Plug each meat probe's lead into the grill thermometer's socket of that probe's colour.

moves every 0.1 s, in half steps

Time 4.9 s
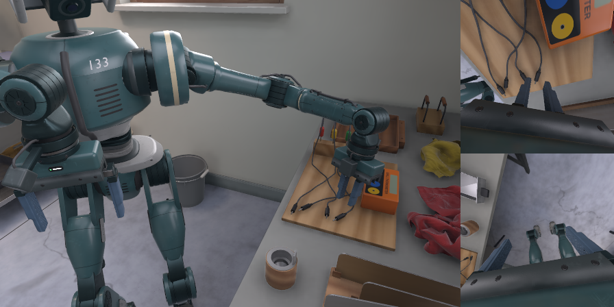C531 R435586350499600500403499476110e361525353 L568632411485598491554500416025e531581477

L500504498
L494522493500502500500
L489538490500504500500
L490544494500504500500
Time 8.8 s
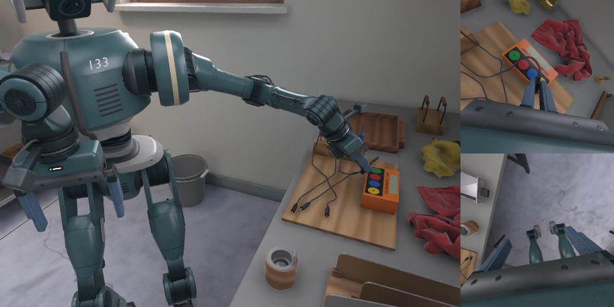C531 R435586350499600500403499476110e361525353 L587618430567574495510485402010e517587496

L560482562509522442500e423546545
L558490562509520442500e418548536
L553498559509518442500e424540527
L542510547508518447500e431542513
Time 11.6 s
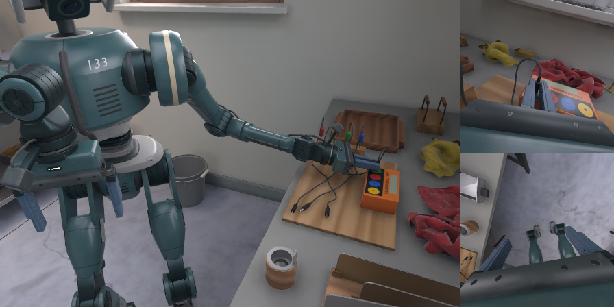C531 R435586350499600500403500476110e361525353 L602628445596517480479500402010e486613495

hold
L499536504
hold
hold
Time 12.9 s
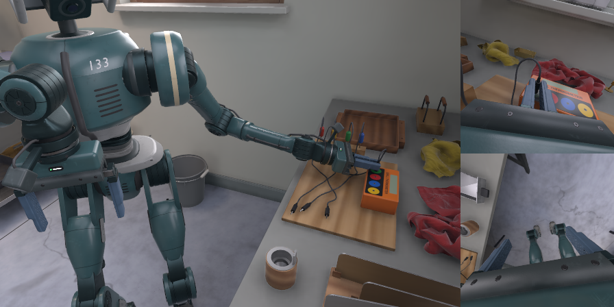C531 R435586350499600500403499476110e361525353 L602628445596518479479499402010e486612496

hold
hold
L498500500500500500515
hold
L500498500
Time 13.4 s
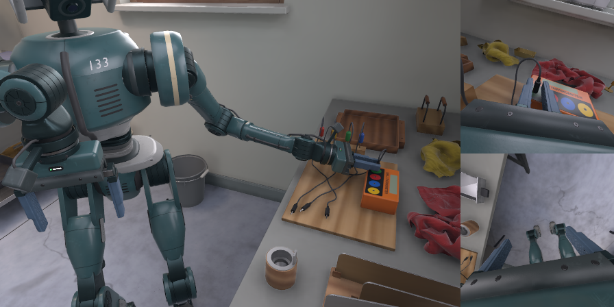C531 R435586350499600500403499476110e361525353 L602628445596518479479499402023e486612496

hold
L498498500498498500500
L490492502491496504500
L482486500480496511500
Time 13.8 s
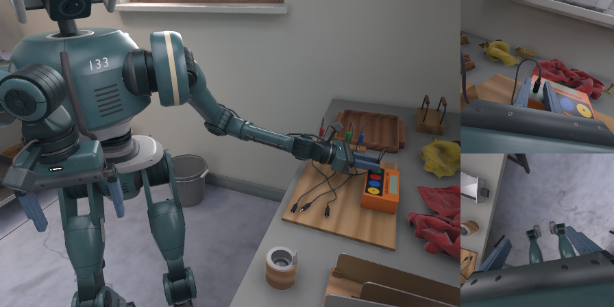C531 R435586350499600500403499476110e361525353 L601627445596518480480496402025e485612497

L472484496468496520500
L464482488460496528500
L458484479456494537500
L454486472451494543500
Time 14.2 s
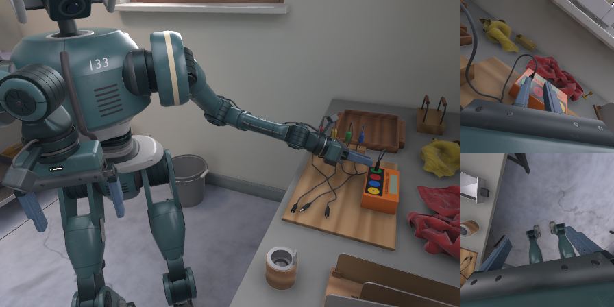C531 R435586350499600500403499476110e361525353 L594624443592532476488465407025e485605504

L453488466450494547500e511472522
L452492462453492551500
L453494458455492554500
L455498457460490557500
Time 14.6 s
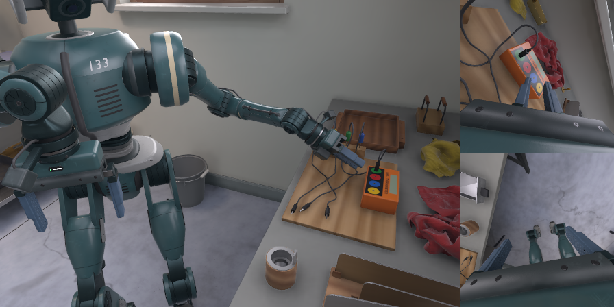C531 R435586350499600500403499476110e361525353 L583622435577553465513433427025e489600508

L453502458467488557500
L452504456475486559500
L454506455484484561500
L455510457490482562500
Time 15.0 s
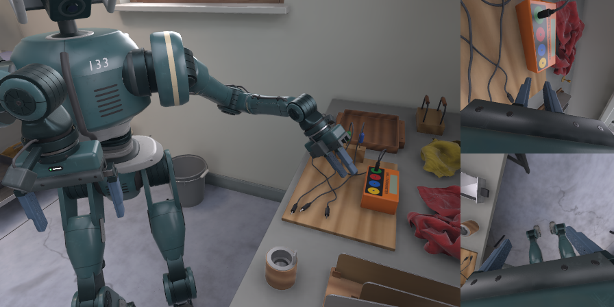C531 R435586350499600500403499476110e361525353 L573622425552575459551435444025e498597505

L453516460500482560500
L454522462508480560500
L460528469513478554500
L467532475516476550500
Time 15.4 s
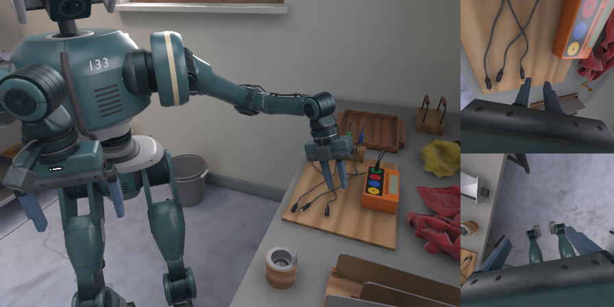C531 R435586350499600500403499476110e361525353 L563627417520593468582466453025e512595495

L476534485519476543500
L484530494517478535500
L489524498512482526500
L494516501508488517500
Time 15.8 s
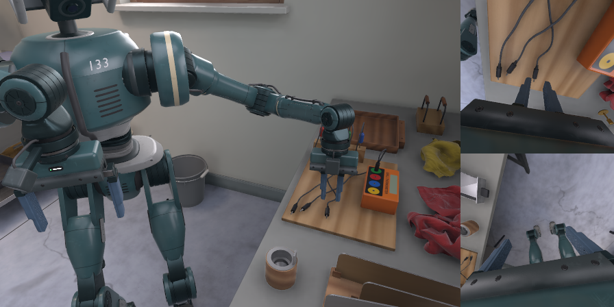C531 R435586350499600500403499476110e361525353 L559633415497598481594496465025e520592488

L498508500504494507500
L500502500
hold
hold
L500518498
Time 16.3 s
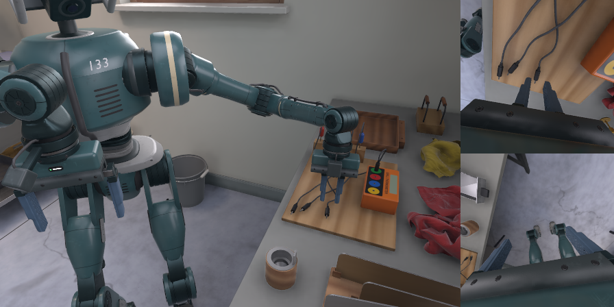C531 R435586350499600500403499476110e361525353 L559634415495598483595500468025e521592487

L498536499
L498540500
L500538502502502500500
L500528500
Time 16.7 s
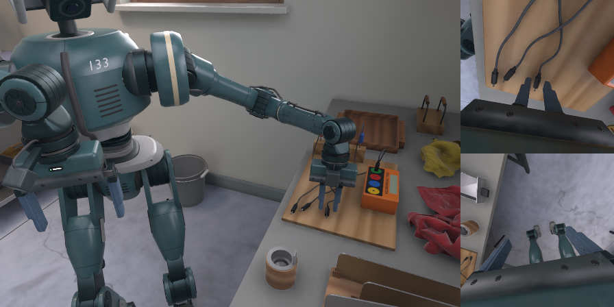C531 R435586350499600500403499476110e361525353 L558643415494598483594500467025e520593487

L500516500
hold
L500502500
hold
hold
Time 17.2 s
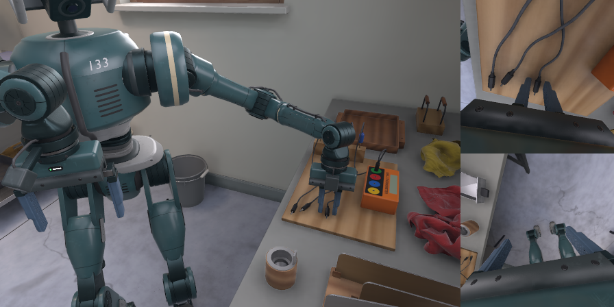C531 R435586350499600500403499476110e361525353 L558644415495598484594500467025e520594486

L500502500500500500475
hold
hold
hold
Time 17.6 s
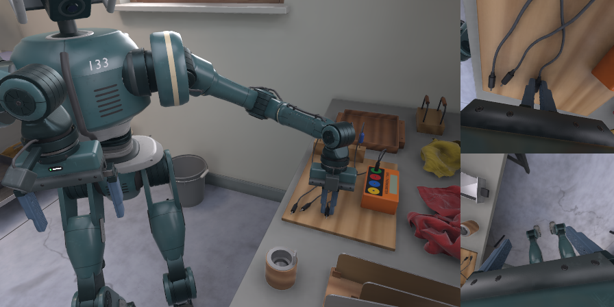C531 R435586350499600500403499476110e361525353 L558644415494599484594500467010e520594486

hold
hold
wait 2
L504492499499506494500
L506478501496512484500
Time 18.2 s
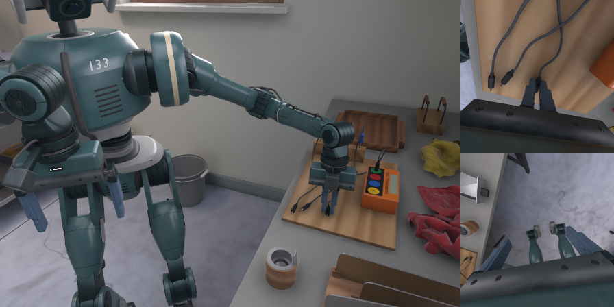C531 R435586350499600500403499476110e361525353 L559643415497599483593496464010e520594487

L511464502496520474500
L515452503497526464500
L524446506499532453500
L534442512501534444500
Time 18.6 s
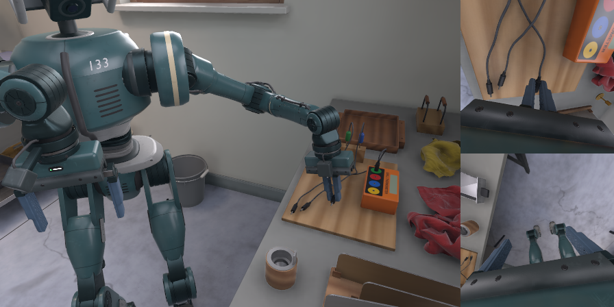C531 R435586350499600500403499476110e361525353 L563632416524595479578469446010e517591493

L543444516502530440500
L548450521504526439500
L554456526510522438500e462510530
L557464530516518439500e460522522
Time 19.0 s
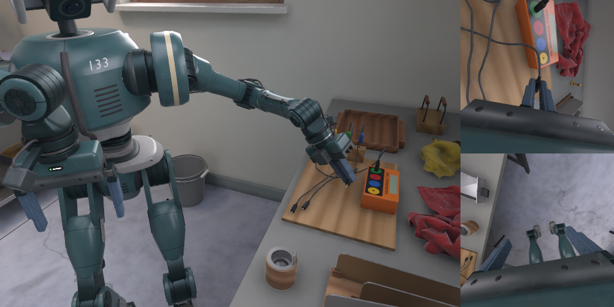C531 R435586350499600500403499476110e361525353 L574622422561576477545443431010e510591501

L559470533522516439500e467516516
L558476535529512442500e469520509
L558484537536508446500e478518503
L558490537541508449500
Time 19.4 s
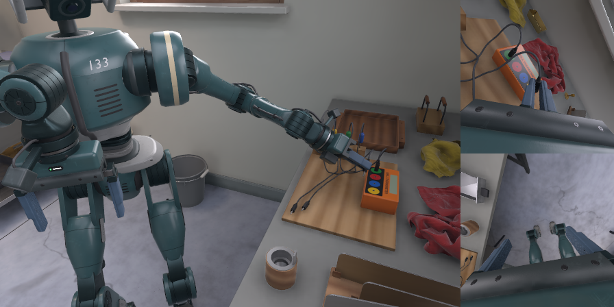C531 R435586350499600500403499476110e361525353 L587617430586549486515450415010e504595503

L557500540546506452500
L552510537549504457500
L540516527551506463500
L527520518547506472500
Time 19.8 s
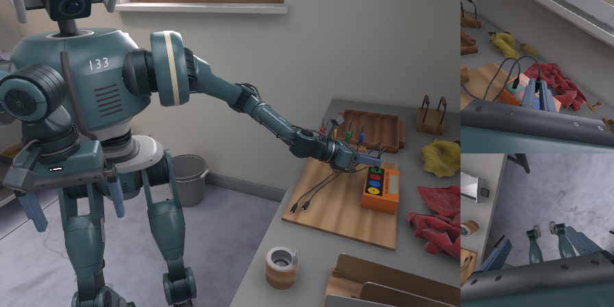C531 R435586350499600500403499476110e361525353 L597620437597525495500483401010e505594503

L515520511538506480500
L507514504526506488500
L502508501513502493500
L500502500503500497500
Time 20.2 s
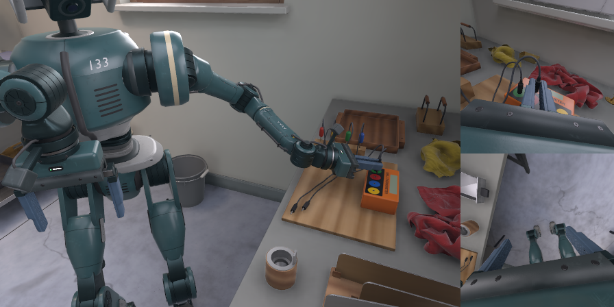C531 R435586350499600500403499476110e361525353 L599623438598517496496500400010e506594502

hold
hold
L500508502
L500514502
L500516502
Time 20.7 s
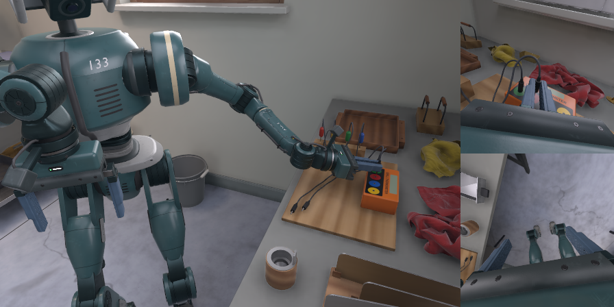C531 R435586350499600500403499476110e361525353 L599624438598517496496500400010e506594501

L500514500
L500514500
L500514500
L500512500500500502500
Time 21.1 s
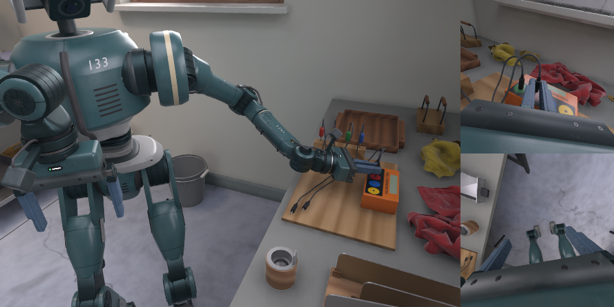C531 R435586350499600500403499476110e361525353 L599626438599516496496500400010e505596501

hold
hold
hold
L500512500500500502500
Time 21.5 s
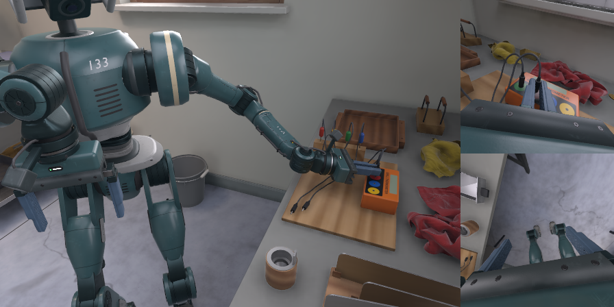C531 R435586350499600500403499476110e361525353 L599627438598518496496500400010e506596500

L500522502
L500528502501500504500
L500532502500500508500
L500532502
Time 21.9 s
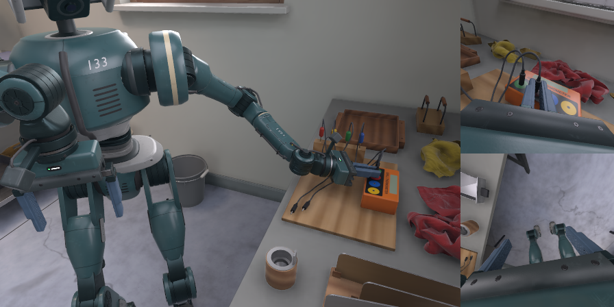C531 R435586350500600500403500476110e361525353 L599629438598517496496500400010e505597500

L500538502500500510500
hold
L500540502
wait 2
L500522502502502508500
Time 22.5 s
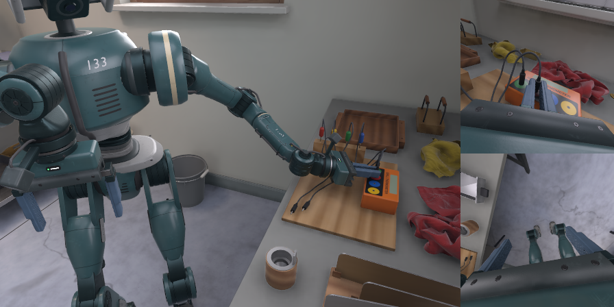C531 R435586350500600500403500476110e361525353 L599629438599516497497499400010e505597499

L502508501501502504500
L502500501
L502496500500500502500
hold
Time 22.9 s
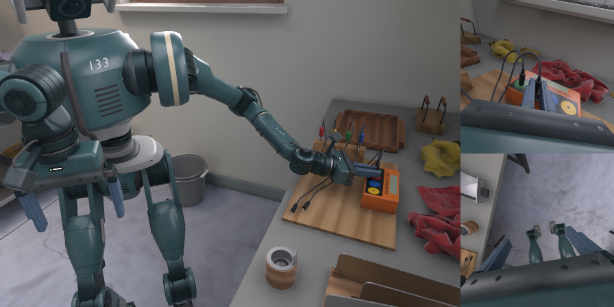C531 R435586350499600500403499476110e361525353 L599629438598518496496500400010e505596500

hold
L500496500500500500512
hold
hold
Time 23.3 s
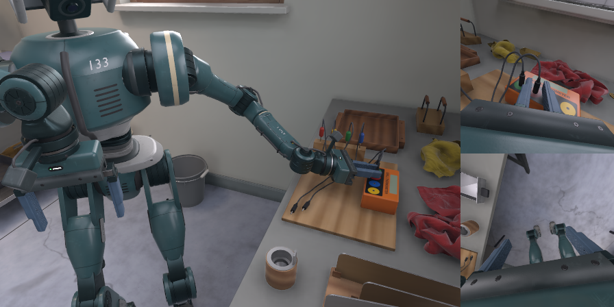C531 R435586350499600500403499476110e361525353 L599628438598518496496500400022e505596500

hold
L498500500
L492496500493500504500
L481492498483498508500
L470488497473496517500
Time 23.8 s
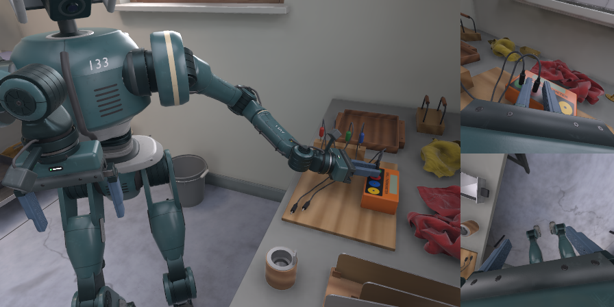C531 R435586350499600500403499476110e361525353 L597627438598521496497494400022e504596502

L459484493465496525500
L450486487461494534500
L445488485459492543500e476506512
L442490481462492546500e479510507
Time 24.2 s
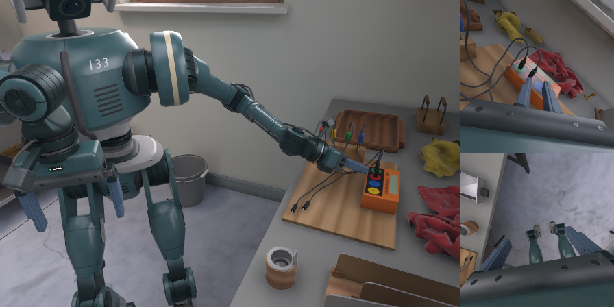C531 R435586350499600500403499476110e361525353 L586624435590543491507465406022e499596505

L441492477463492550500e493502504
L439496476466490554500
L439500476470490555500
L436502474474490556500
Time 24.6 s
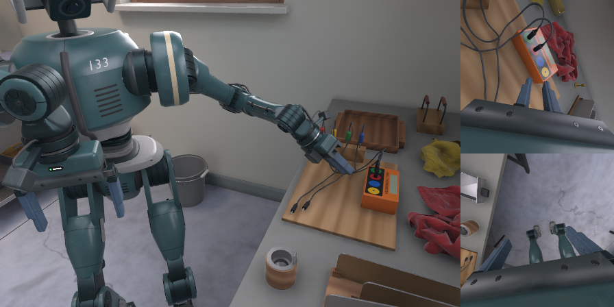C531 R435586350499600500403499476110e361525353 L572623430568570481530449420022e499596505

L434504475479488559500
L434508473486488561500
L432514473490488562500
L437524476494486561500
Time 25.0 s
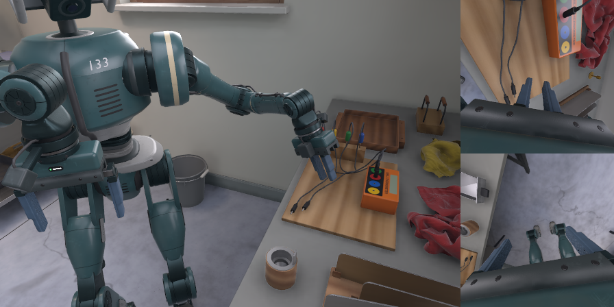C531 R435586350499600500403499476110e361525353 L558624424534591475558459429022e505597500

L441532479496482561500e531498474
L455534486501480555500
L469534493509480547500
L483528498514484532500
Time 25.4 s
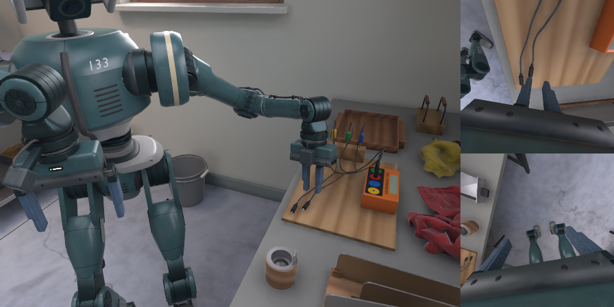C531 R435586350499600500403499476110e361525353 L547632421497598478579489439022e511597495

L495520503516490517500
L499512504
L500504500504498501500
L500500500
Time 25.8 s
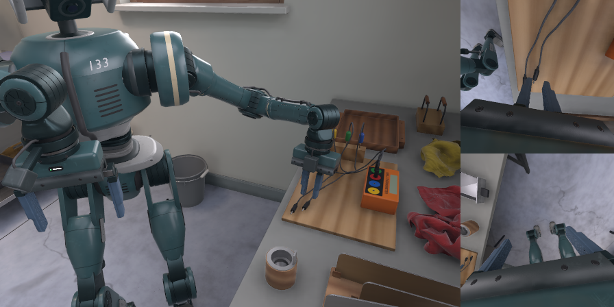C531 R435586350499600500403499476110e361525353 L547634421490598486582500443022e514595492

hold
L500504500
L496518501500502500500
L495534503
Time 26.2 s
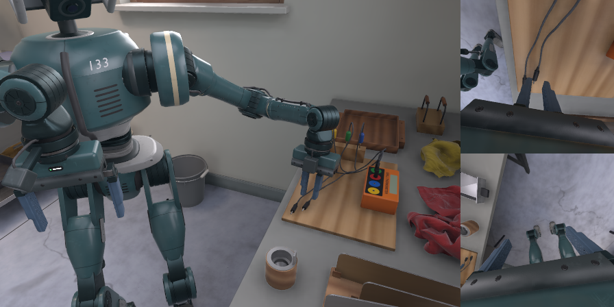C531 R435586350499600500403499476110e361525353 L546636421490599486582500442022e514596492

L495540505500502500500
L499536502
L500528500500502500500
L500516500
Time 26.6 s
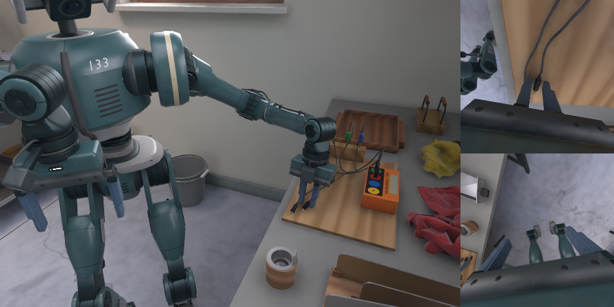C531 R435586350499600500403499476110e361525353 L546644422490599486581500441022e512597493

L500508500
hold
hold
L500502500500500500478
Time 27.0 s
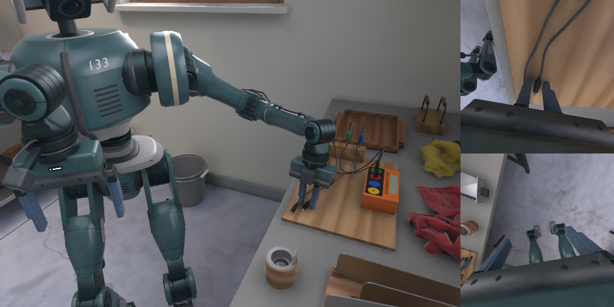C531 R435586350499600500403499476110e361525353 L546644422490599486581500441022e512598493

hold
hold
hold
hold
hold
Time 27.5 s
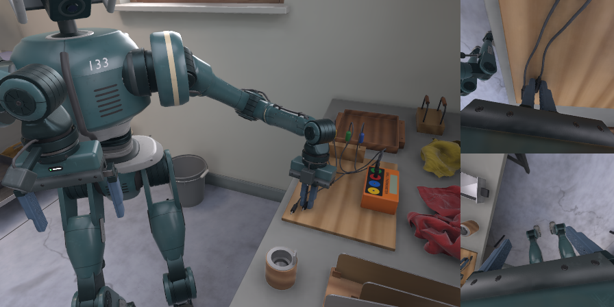C531 R435586350499600500403499476110e361525353 L546644422490599486581500441010e512598493

L502490500499504494500
L506478499499510486500
L512462499498516474500
L519452502498520466500
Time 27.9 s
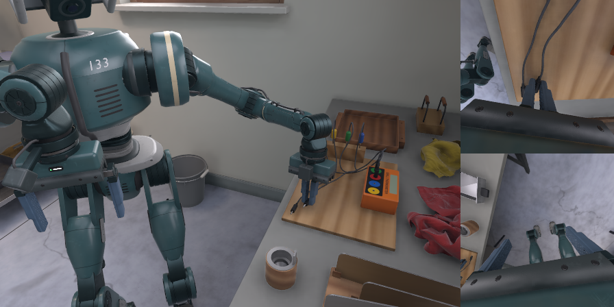C531 R435586350499600500403499476110e361525353 L547641422497599486577493437010e511596495

L530446503498520457500
L542444502498520451500
L550446504501518446500
L557452507503516444500
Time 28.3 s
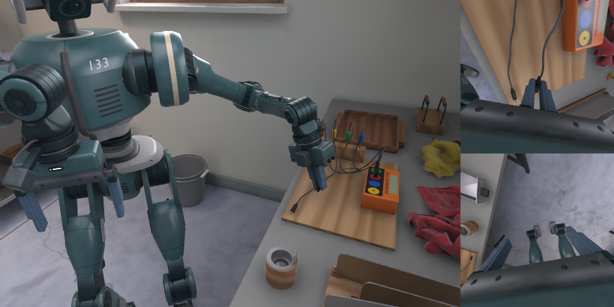C531 R435586350499600500403499476110e361525353 L556628423533593483558466426010e510592500

L565458507505514443500e481504515
L570464510509512442500e477516508
L573470511515510441500e485506508
L571478512521510443500e495498505
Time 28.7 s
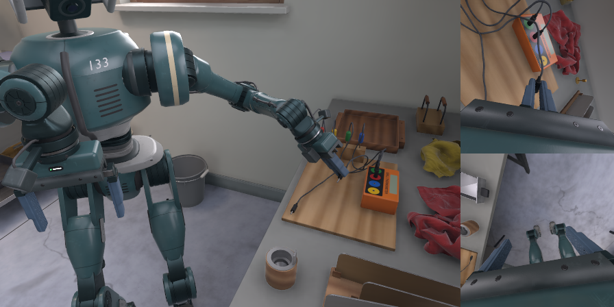C531 R435586350499600500403499476110e361525353 L571620425568571485532452418010e506593502

L571484514528510446500e493514496
L571490514530508447500e498518490
L569500514537508450500e510504489
L563508514542508453500
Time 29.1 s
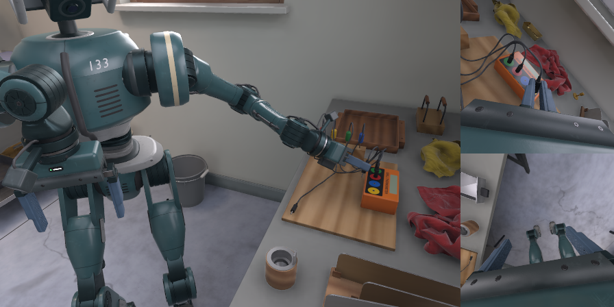C531 R435586350499600500403499476110e361525353 L587618428590542493509466406010e507595501

L549514509542508461500
L534520506540508468500
L519520504534508477500
L509516502523506486500
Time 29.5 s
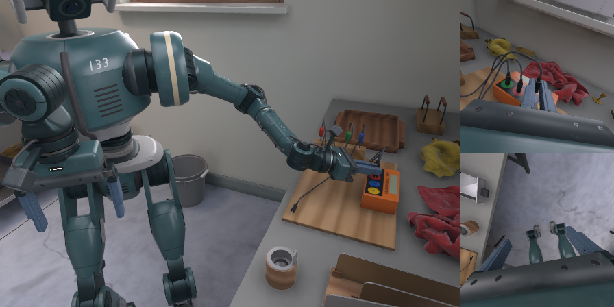C531 R435586350499600500403499476110e361525353 L595622430598521497498494400010e510594498

L502508501513504493500
hold
hold
hold
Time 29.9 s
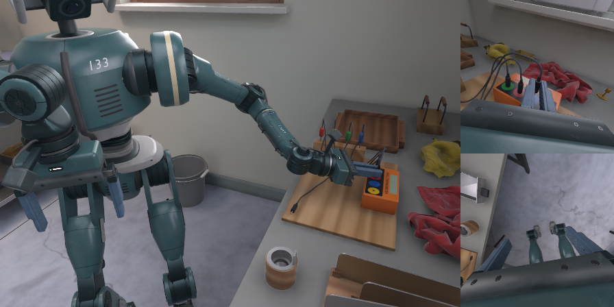C531 R435586350499600500403499476110e361525353 L595623430598518496496500400010e511593498

L500508500
L500514502
L500516502
L500514500
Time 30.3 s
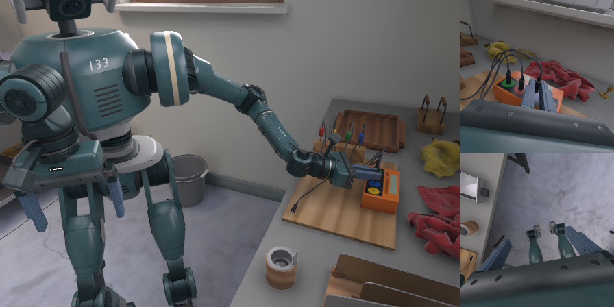C531 R435586350499600500403499476110e361525353 L595626430598518496496500400010e510594498

L500512500
L500512500
L500510500
hold
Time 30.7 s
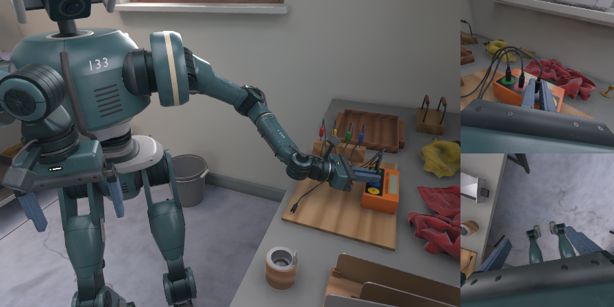C531 R435586350499600500403499476110e361525353 L595627430598517496496500400010e510595497

hold
hold
L500512500500500502500
L500522500501500504500
L500528502
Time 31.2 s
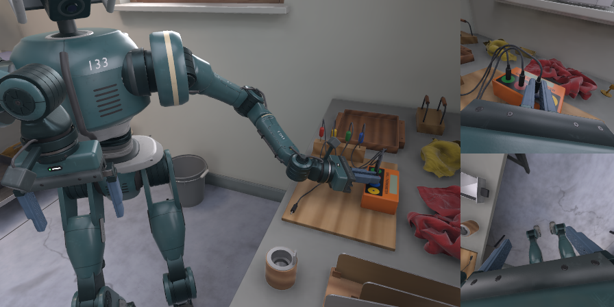C531 R435586350499600500403499476110e361525353 L595629430598517496496500400010e510596497

L500532502500500508500
L500534502
L500540502500500510500
hold
